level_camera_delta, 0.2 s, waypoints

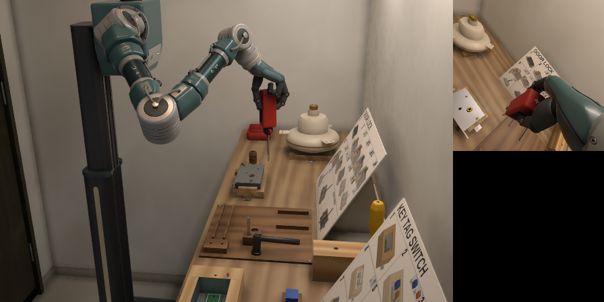R 114 384 1423, -1 100 1, 97 1 24, 36, tips 16 21 125, 24 72 125, 7 71 125, -10 43 56, -22 42 51. Base. Camera 693, -1 35 94, 100 2 0

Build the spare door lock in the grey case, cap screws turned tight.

R519496445500507499485t503532490i498483496m499484495r500500500l501499501
